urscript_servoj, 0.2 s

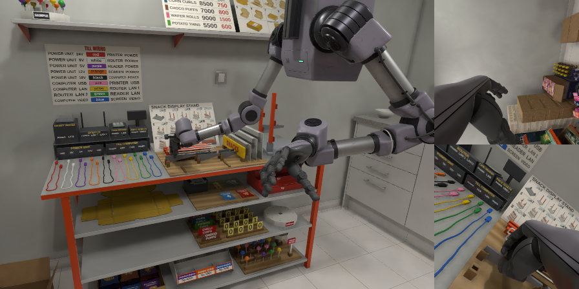R joints 17 7 54 -42 -63 91, 512 -455 61, 6 -14 -99, 26 -95 15, 13, tips 15 33 124, 22 61 125, 5 60 125, -11 40 66, -27 37 59. L joints -48 11 128 -70 -54 31, 235 436 275, 5 86 -51, -98 -6 -21, 96, tips 15 12 123, 26 -105 124, 5 -106 125, -16 -106 122, -40 -102 103. Torso joints 637. Base. Camera 472 974 555, -12 -95 -29, -99 12 2
servoj([0.2884, 0.1223, 0.9500, -0.7349, -1.0909, 1.5933]) # right
rq_move(220) # right
set_thumb([0.015, 0.033, 0.124]) # right
set_index([0.022, 0.061, 0.125]) # right
set_middle([0.005, 0.060, 0.125]) # right
set_ring([-0.011, 0.040, 0.066]) # right
set_little([-0.027, 0.037, 0.059]) # right
servoj([-0.8348, 0.1927, 2.2326, -1.2167, -0.9505, 0.5422]) # left
rq_move(0) # left
set_thumb([0.015, 0.012, 0.123]) # left
set_index([0.026, -0.105, 0.124]) # left
set_middle([0.005, -0.106, 0.125]) # left
set_ring([-0.016, -0.106, 0.122]) # left
set_little([-0.040, -0.102, 0.103]) # left
set_torso([0.637])
set_base([0.000, 0.000, 0.0000])

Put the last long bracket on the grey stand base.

servoj([0.2960, 0.1209, 0.9163, -0.7456, -1.0704, 1.6145]) # right
rq_move(219) # right
set_thumb([0.015, 0.032, 0.124]) # right
set_ring([-0.012, 0.041, 0.065]) # right
set_little([-0.027, 0.038, 0.059]) # right
servoj([-0.8350, 0.1930, 2.2324, -1.2172, -0.9502, 0.5436]) # left
